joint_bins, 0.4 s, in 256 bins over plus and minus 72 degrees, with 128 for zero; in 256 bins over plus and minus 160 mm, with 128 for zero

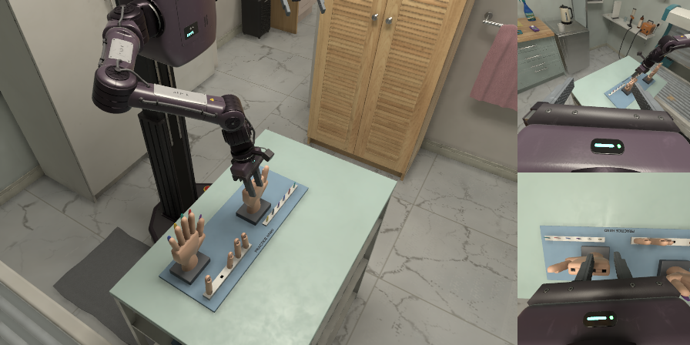R joints 91 56 -112 101 -56 -13 -52, 520 -268 176, 27 2 -96, 8 -100 0, 37. L joints -38 67 71 143 -55 18 -83, 416 217 518, 64 -64 -41, -69 -72 5, 110. Torso joints 919. Base. Camera 968 -987 1107, -36 60 -71, 86 52 0

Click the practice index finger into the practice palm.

120 118 132 105 115 127 197 85 128 128 128 128 128 128 129 255 127 128 128 128
